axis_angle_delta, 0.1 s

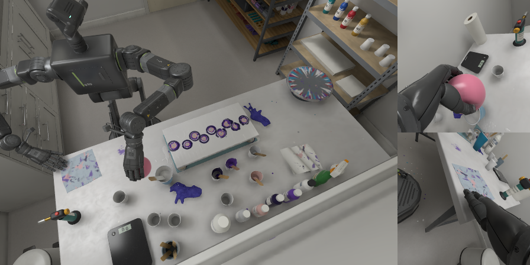R 338 -366 -14, 3 3 -100, 51 86 4, 29, tips 56 104 74, 26 143 97, 4 153 102, -17 145 98, -40 123 85. L 582 182 280, 1 0 -100, -96 29 -1, 76, tips 16 0 124, 21 -90 126, 4 -91 125, -13 -88 122, -28 -87 109. Base. Camera 890 395 1097, -46 9 -89, 19 98 0

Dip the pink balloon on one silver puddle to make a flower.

right position: -0.4 -0.3 -0.4; rotation: -0.73 0.69 0.00 2.2; gripper: 1.4; index: 0.0 0.0 0.0; middle: -0.1 -1.3 1.2; ring: 0.0 0.0 0.0; little: 0.0 0.0 0.0
left position: -2.8 7.0 0.0; rotation: 0.00 0.11 0.99 4.5; gripper: 6.1; thumb: 0.0 -0.6 0.1; index: 0.0 0.4 0.0; middle: 0.0 0.1 0.0; ring: 0.0 0.2 0.0; little: 0.0 -0.1 0.0
base: 0.0 0.0 0.0
